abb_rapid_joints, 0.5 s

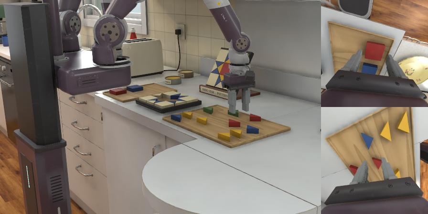R joints 33 34 32 84 1 30 -112, 409 -411 76, 1 1 -100, -98 21 0, 40. L joints 24 26 35 109 3 9 -23, 343 310 59, 1 0 -100, -5 100 0, 70. Torso joints 841. Base. Camera -618 -1460 499, 54 80 -27, 82 -57 -4
T_ROB_R: MoveAbsJ [32.9,34.1,31.9,84.3,1.2,29.5,-111.6], vmax, fine, tool0;
T_ROB_R: g_MoveTo 40.4;
T_ROB_L: MoveAbsJ [23.6,26.0,34.9,109.3,2.5,9.5,-23.5], vmax, fine, tool0;
T_ROB_L: g_MoveTo 70.2;
Set_torso [840.8];
Set_base [0.0,0.0,0.0];

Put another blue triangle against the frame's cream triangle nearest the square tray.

T_ROB_R: MoveAbsJ [39.6,41.3,29.3,77.0,0.5,32.2,-128.4], vmax, fine, tool0;
T_ROB_L: MoveAbsJ [23.6,26.1,34.9,109.3,2.3,9.5,-23.3], vmax, fine, tool0;
Set_base [0.1,0.0,0.0];
